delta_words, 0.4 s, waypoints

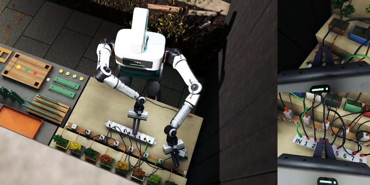R -1 1707 430, -14 71 -69, -98 -1 19, 11. L 270 1673 211, 22 71 -67, -95 -1 -31, 10. Base. Camera 1793, 1 92 39, 100 -2 0

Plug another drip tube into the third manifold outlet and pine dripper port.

R left 1 down 4 tipaway 0 close 10 L right 1 down 3 away 1 tipaway 0 close 10 B500500500
